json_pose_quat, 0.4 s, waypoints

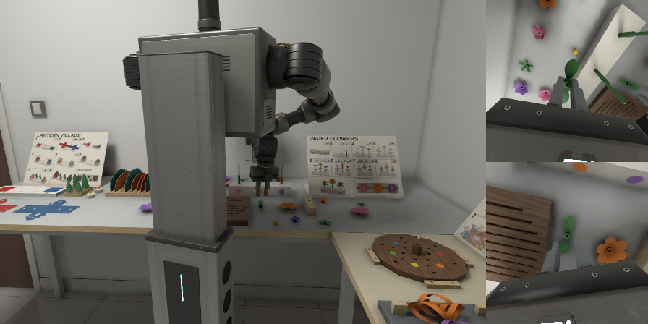R 328 -84 68, 15 13 -98, 64 -77 0, 26. L 562 17 150, 0 -1 -100, -88 -47 0, 14. Base. Camera -741 -369 474, 92 32 -24, 32 -95 -1
{"right": {"position": [0.328, -0.084, 0.068], "rotation": [0.036, -0.935, -0.340, -0.096], "gripper": 0.026}, "left": {"position": [0.562, 0.017, 0.150], "rotation": [0.003, 0.857, -0.516, 0.002], "gripper": 0.014}, "base": [0.000, 0.000, 0.000]}

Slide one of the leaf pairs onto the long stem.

{"left": {"position": [0.510, -0.031, 0.220], "rotation": [0.004, 0.793, -0.609, -0.001], "gripper": 0.008}}
